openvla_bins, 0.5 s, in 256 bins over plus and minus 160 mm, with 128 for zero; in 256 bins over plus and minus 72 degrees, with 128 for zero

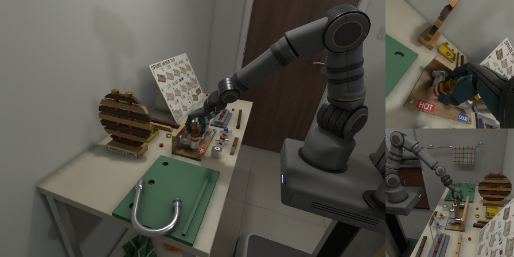R 11 14 796, -5 87 49, -80 -33 51, 35, tips 13 16 105, 20 63 106, 5 63 105. Base. Camera 493, 6 -87 -49

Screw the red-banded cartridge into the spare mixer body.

128 128 128 130 95 109 109 128 128 128 128 128 128 128 128 128 128 128 128
